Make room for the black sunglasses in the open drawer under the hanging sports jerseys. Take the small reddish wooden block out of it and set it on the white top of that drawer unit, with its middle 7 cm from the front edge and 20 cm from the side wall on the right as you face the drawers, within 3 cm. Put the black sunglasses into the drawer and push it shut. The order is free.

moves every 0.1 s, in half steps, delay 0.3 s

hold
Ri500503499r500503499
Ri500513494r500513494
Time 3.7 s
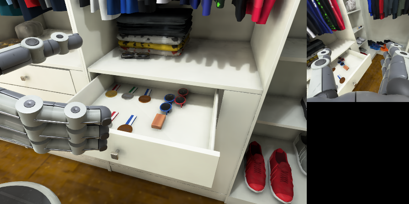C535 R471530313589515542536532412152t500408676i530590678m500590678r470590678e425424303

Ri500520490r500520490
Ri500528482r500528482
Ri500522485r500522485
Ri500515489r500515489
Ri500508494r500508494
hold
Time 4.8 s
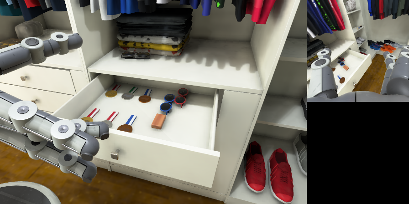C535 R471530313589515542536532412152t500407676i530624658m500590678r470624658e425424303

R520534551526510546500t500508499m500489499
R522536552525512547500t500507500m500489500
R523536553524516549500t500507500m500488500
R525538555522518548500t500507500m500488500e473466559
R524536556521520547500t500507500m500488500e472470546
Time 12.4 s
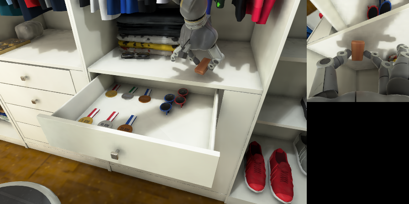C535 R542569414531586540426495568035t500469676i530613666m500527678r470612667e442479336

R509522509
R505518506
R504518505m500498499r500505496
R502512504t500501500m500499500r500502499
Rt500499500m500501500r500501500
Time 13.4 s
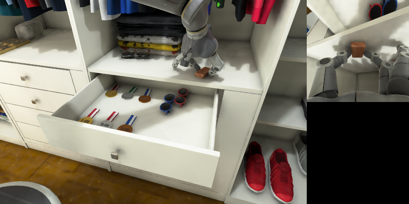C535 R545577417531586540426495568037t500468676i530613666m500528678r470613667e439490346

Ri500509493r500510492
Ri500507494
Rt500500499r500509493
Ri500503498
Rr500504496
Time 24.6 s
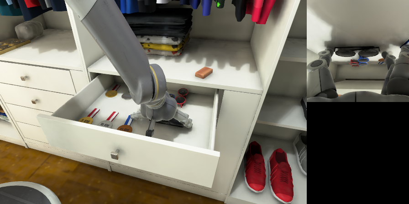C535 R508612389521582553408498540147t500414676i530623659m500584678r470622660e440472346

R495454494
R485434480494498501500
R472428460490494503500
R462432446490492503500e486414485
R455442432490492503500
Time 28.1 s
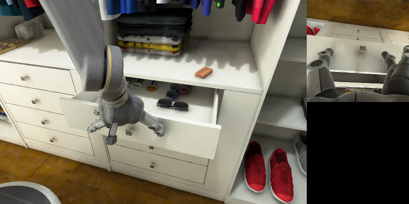C535 R480599363511591541403501524147t500414676i530625657m500584678r470626656e436445338

R539496618512500496500r500498502
R538496615511500498500t500497500
R531496601508500499500
R527496583r500497502
R520496561
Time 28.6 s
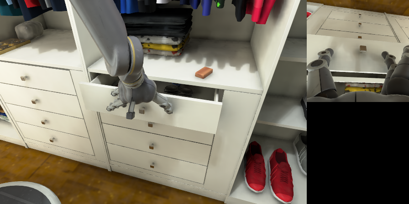C535 R490600391513587548403500526147t500414676i530625657m500584678r470626656e436452349

R515496548r500498501
R514496539t500498499
R513494536r500497502
R509494529r500499501
Rr500500501
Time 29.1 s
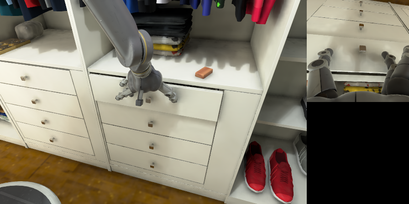C535 R495600409514585550404500526148t500413676i530625657m500584678r470625656e434458359

Rt500498499r500501500
Rr500497503
R502494511t500494498m500504500
R498492496t500492499m500506500r500497502
R492486477500500500500t500492499r500496503
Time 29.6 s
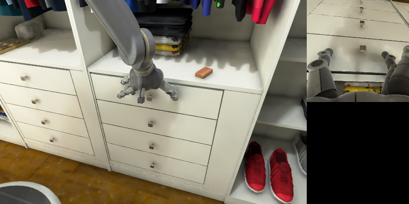C535 R496600411514585550404500526148t500413676i530625657m500584678r470627655e433459362

R484474450497502500500
R479460436494504501500t500501501r500501500
R480452439490506503500r500502499e488434482
R481452447490506503500r500502499e481436492
R486462461493504503500e483454500
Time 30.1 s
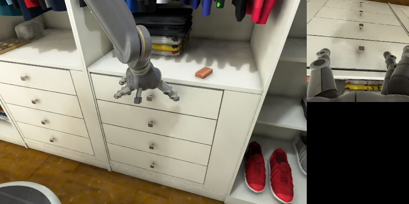C535 R494595404514586550404500527152t500404675i530625657m500590678r470622658e433454359

R490476476495502504500t500501500e488474504
R495488489496502502500
R498496496
hold
hold
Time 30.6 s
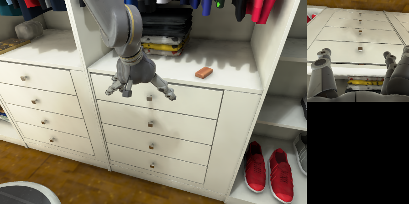C535 R490585393514589544405500531152t500407676i530625657m500590678r470624658e430440355

hold
hold
hold
hold
hold
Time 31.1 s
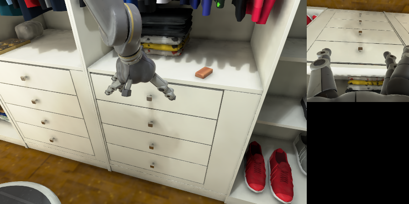C535 R490585393515589543405500531152t500407676i530625657m500590678r470624658e429439356

hold
hold
hold
hold
hold
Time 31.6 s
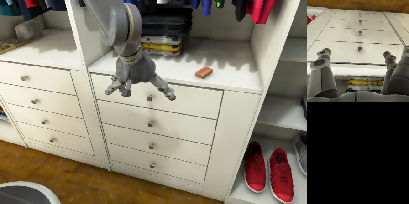C535 R490585393515589543405500531152t500407676i530625657m500590678r470624658e429439356

done
